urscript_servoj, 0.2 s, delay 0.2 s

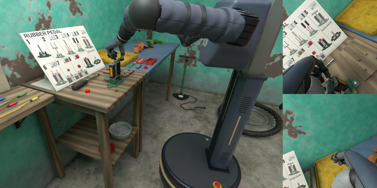R joints 27 53 0 139 35 -90 103, 511 -286 1089, 65 50 -57, 64 -76 7, 96, tips 15 -12 123, 21 106 124, 4 106 125, -13 107 122, -28 104 102. L joints 99 31 -104 104 63 -58 64, 566 46 919, -1 0 -100, -94 34 1, 4, tips 17 -33 106, 18 -61 108, 6 -43 71, -10 -40 61, -22 -40 55. Torso joints 631. Base. Camera 271 870 1190, 16 -86 -48, -98 -20 3
servoj([0.4775, 0.9184, -0.0083, 2.4338, 0.6184, -1.5661, 1.7993]) # right
rq_move(0) # right
set_thumb([0.015, -0.012, 0.123]) # right
set_index([0.021, 0.106, 0.124]) # right
set_middle([0.004, 0.106, 0.125]) # right
set_ring([-0.013, 0.107, 0.122]) # right
set_little([-0.028, 0.104, 0.102]) # right
servoj([1.7321, 0.5419, -1.8235, 1.8152, 1.0951, -1.0185, 1.1176]) # left
rq_move(244) # left
set_thumb([0.017, -0.033, 0.106]) # left
set_index([0.018, -0.061, 0.108]) # left
set_middle([0.006, -0.043, 0.071]) # left
set_ring([-0.010, -0.040, 0.061]) # left
set_little([-0.022, -0.040, 0.055]) # left
set_torso([0.631])
set_base([0.000, 0.000, 0.0000])

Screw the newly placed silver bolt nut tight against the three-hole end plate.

servoj([0.4793, 0.9184, -0.0091, 2.4333, 0.6189, -1.5668, 1.7992]) # right
servoj([1.7225, 0.3295, -1.8031, 1.7330, 1.0664, -1.5410, 1.8670]) # left
rq_move(242) # left
set_index([0.019, -0.060, 0.108]) # left
set_middle([0.006, -0.044, 0.074]) # left
set_ring([-0.010, -0.040, 0.066]) # left
set_little([-0.021, -0.040, 0.058]) # left
set_base([0.000, 0.000, -0.0001])
